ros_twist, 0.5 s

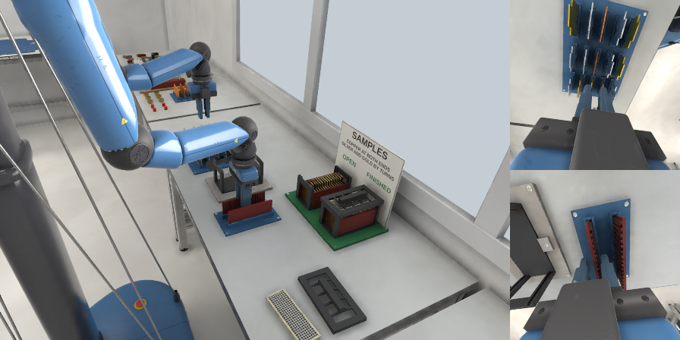R 435 -78 853, 0 0 -100, 1 -100 0, 24. L 452 344 947, 0 0 -100, -100 -2 0, 16. Base. Camera 122 -825 1478, 36 76 -54, 91 -41 2

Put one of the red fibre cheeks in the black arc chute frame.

right_twist: {linear: {x: 0.000, y: 0.000, z: 0.000}, angular: {x: 0.00, y: 0.00, z: 0.00}}
right_gripper: {position: 0.000}
left_twist: {linear: {x: 0.000, y: 0.000, z: -0.001}, angular: {x: 0.00, y: 0.00, z: 0.00}}
left_gripper: {position: 0.016}
cmd_vel: {linear: {x: 0.000, y: 0.000}, angular: {z: 0.000}}
